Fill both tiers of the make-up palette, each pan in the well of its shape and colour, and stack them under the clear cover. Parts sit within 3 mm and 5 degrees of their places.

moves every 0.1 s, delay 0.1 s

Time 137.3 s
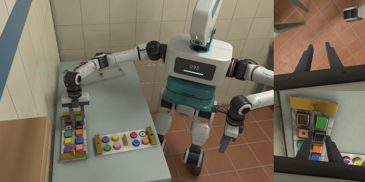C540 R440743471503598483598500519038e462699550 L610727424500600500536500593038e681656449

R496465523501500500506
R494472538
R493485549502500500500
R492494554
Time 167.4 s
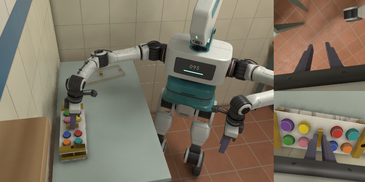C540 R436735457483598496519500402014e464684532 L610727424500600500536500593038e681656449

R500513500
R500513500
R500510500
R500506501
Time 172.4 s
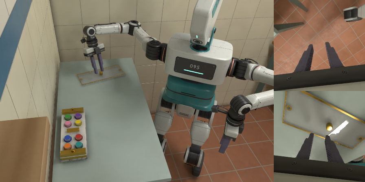C540 R456740583522595478570500571036e510684628 L610727424500600500536500593038e681655449

R503504519500491500500e505489502
R501503511500494500500e502491501
R500502505e500495500
hold
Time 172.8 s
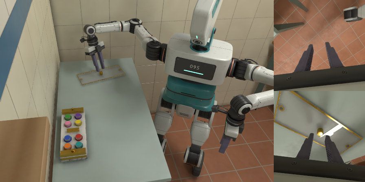C540 R457742589524595480563500578036e511681629 L610727424500600500536500593038e681655449

hold
hold
R499509501
R499517501
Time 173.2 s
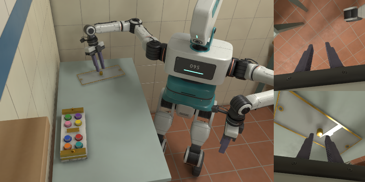C540 R457743589524595481563500578036e511681629 L610727424500600500536500593038e681655449

R499517500
R499512500
R499506500
R500502500
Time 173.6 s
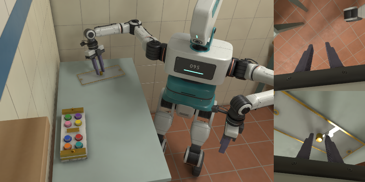C540 R457749589524595480563500578036e511683629 L610727424500600500536500593038e681655449

hold
R500500500501500500464
R500500500
hold
hold
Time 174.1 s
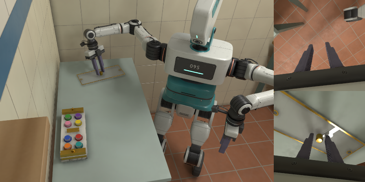C540 R457749589524595481563500578036e511683629 L610727424500600500536500593038e681655449

hold
R500501500
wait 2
R500496499
R500491496499501500500
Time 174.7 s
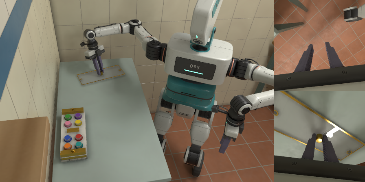C540 R457749589524595481563500578021e511683629 L610727424500600500536500593038e681655449

R499487486499505500500
R497485475500510500500
R495485465500514500500
R494486458500516500500
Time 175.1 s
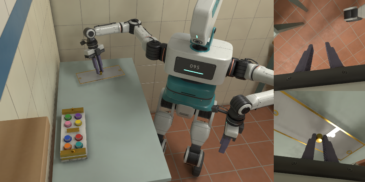C540 R456743581521595479571500570021e508681628 L610727424500600500536500593038e681655449

R494488454500518500500
R494489452500518500500
R494489452499519500500e482498490
R494490453499519500500e480499488
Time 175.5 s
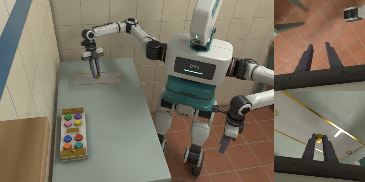C540 R452738561515596474587500549021e500679624 L610727424500600500536500593038e681656449

R494490453499519500500e479498487
R493490453499519500500e476496483
R493491453499519500500
R494491453499518500500
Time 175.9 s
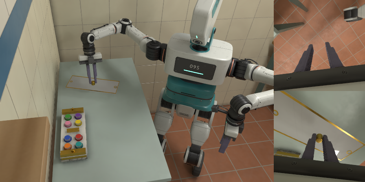C540 R449735540506595471598500522021e490677617 L610727424500600500536500593038e681656449

R494491453500518500500
R494491453500519499500
R494491453499519500500
R493492454499519500500
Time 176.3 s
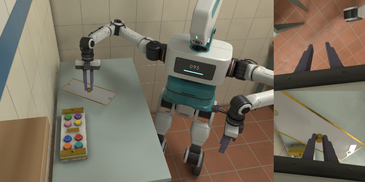C540 R446731519498595470600500493021e478675605 L610727424500600500536500593038e681656449

R493492454499519500500
R494492454499519500500
R494492454500519500500
R494492454500519500500
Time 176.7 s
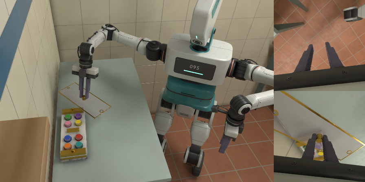C540 R442728499490595472594500465021e466678587 L610727424500600500536500593038e681656449

R494493454499519500500
R493493455499518500500
R494493455499518501500e492507447
R494495455499518501500e496504447
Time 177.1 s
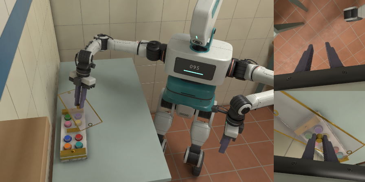C540 R439725479483596476580500440021e460683563 L610727424500600500536500593038e681655449

R495497458499517501500e500502451
R495500463500515500500
R496506471499512500500
R498511480499508501500
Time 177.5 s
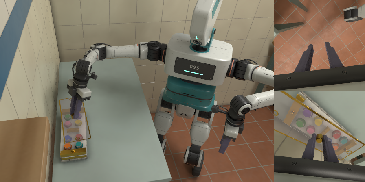C540 R436725462477596481563500422021e461684544 L610727424500600500536500593038e681656449

R499511490499504501500
R499509497
hold
hold
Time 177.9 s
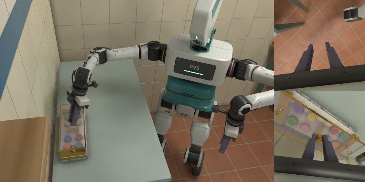C540 R436729458475595482558500419021e461686542 L610727424500600500536500593038e681656449

hold
hold
R500502500501500500500
R500505500501501499500
R501506500
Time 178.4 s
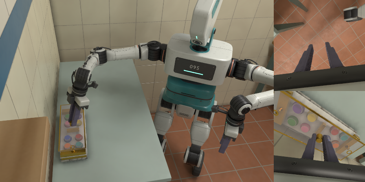C540 R436730458475595483558500419021e461686541 L610727424500600500536500593038e681656449

R501505500
R500505500
R500505500
R500503500
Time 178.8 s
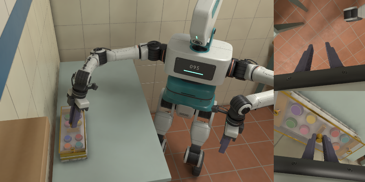C540 R436733458476596483558500418021e461687542 L610727424500600500536500593038e681656449

hold
hold
R500502500
R500504500
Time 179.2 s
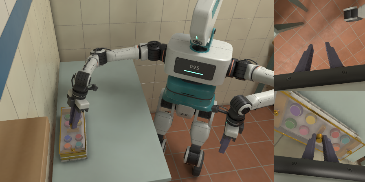C540 R436734457476596483558500418021e461687542 L610727424500600500536500593038e681656449

R500504501
R500503501
hold
hold
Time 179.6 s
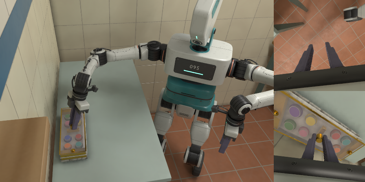C540 R436735458476596483558500418021e461688542 L610727424500600500536500593038e681656449

R500500500500500500510
hold
hold
hold
hold
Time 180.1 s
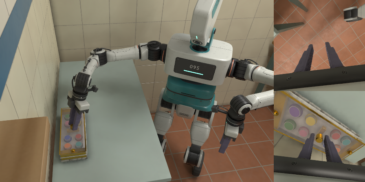C540 R436735458476595483558500418031e461688542 L610727424500600500536500593038e681656449

hold
R500494500
R501486500500500500540
R503474502500500500540
R506466505500500500540
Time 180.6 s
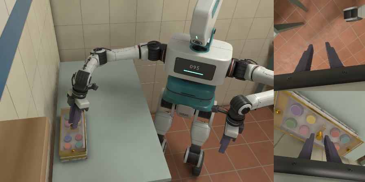C540 R436729458476595483558500418031e461686541 L610727424500600500536500593038e681656449

R511463511500500500540
R515466515500500500533
R515472516e499490508
R512479514e499491508
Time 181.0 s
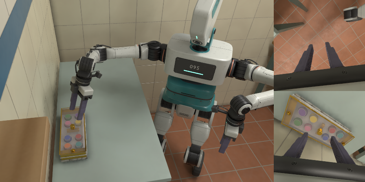C540 R442714464475595482558500418080e461682544 L610727424500600500536500593038e681656449

R509487509
R505493505
R502497502
R501499501
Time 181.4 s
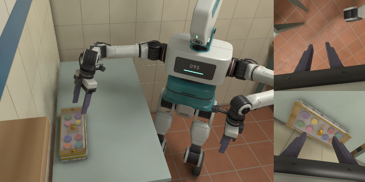C540 R445710466476595482558500418080e460680545 L610727424500600500536500593038e681656449

hold
hold
hold
hold
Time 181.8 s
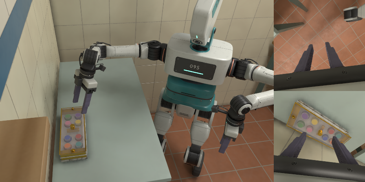C540 R445710466476595483558500418080e460680545 L610727424500600500536500593038e681655449

hold
hold
hold
hold
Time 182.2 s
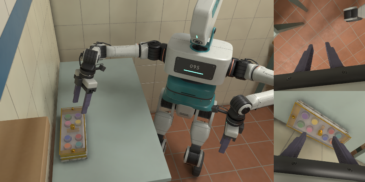C540 R445710466476595483558500418080e460680545 L610727424500600500536500593038e681655449

done
